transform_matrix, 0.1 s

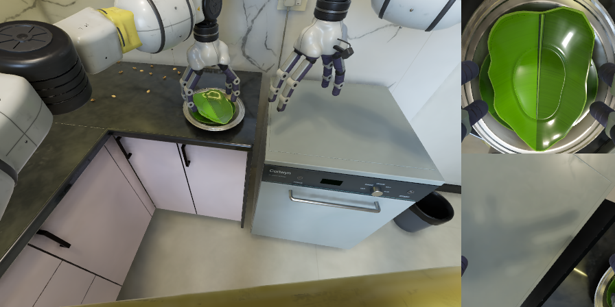R 773 -329 1011, 0 0 -100, -31 95 0, 202, tips 29 -117 235, 29 117 235, -29 116 235, -29 -116 235. L 903 8 922, 0 0 -100, 32 -95 0, 155, tips 29 91 234, 29 -90 235, -29 -85 234, -29 88 235. Camera 149 -7 1427, 66 -6 -75, -9 -100 0
right matrix: -0.950 -0.314 0.000 0.773 -0.314 0.950 0.001 -0.329 0.000 0.001 -1.000 1.011; gripper: 0.202; thumb: 0.029 -0.117 0.235; index: 0.029 0.117 0.235; middle: -0.029 0.116 0.235; ring: -0.029 -0.116 0.235
left matrix: 0.948 0.317 -0.001 0.903 0.317 -0.948 0.002 0.008 0.000 -0.002 -1.000 0.922; gripper: 0.155; thumb: 0.029 0.091 0.234; index: 0.029 -0.090 0.235; middle: -0.029 -0.085 0.234; ring: -0.029 0.088 0.235

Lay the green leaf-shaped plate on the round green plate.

right matrix: -0.949 -0.314 0.000 0.772 -0.314 0.949 0.001 -0.329 -0.001 0.000 -1.000 1.012; index: 0.029 0.116 0.235
left matrix: 0.948 0.317 -0.003 0.897 0.317 -0.948 0.001 0.022 -0.002 -0.002 -1.000 0.960; gripper: 0.153; thumb: 0.029 0.089 0.235; index: 0.029 -0.088 0.235; middle: -0.029 -0.089 0.234
